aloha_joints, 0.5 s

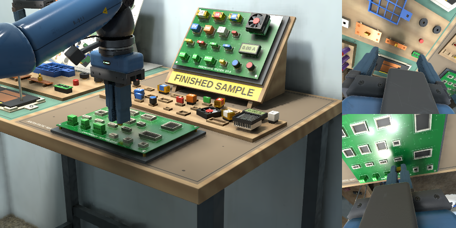R joints 5 -15 120 0 -105 0, 339 -238 875, 0 0 -100, -9 -100 0, 11. L joints -5 16 101 0 -111 13, 532 174 957, 9 -1 -100, 14 -99 2, 94. Torso joints 747. Base. Camera -413 -874 1217, 78 53 -33, 56 -83 -2
[-0.092, 0.273, 1.757, -0.001, -1.943, 0.231, 1.00, 0.087, -0.257, 2.093, 0.003, -1.834, 0.008, 0.12, 0.747, 0.000, 0.000, 0.000]

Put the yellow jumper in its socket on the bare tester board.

[-0.092, 0.272, 1.759, -0.002, -1.943, 0.231, 1.00, 0.106, -0.320, 2.134, 0.003, -1.820, -0.014, 0.00, 0.747, 0.000, 0.000, 0.000]
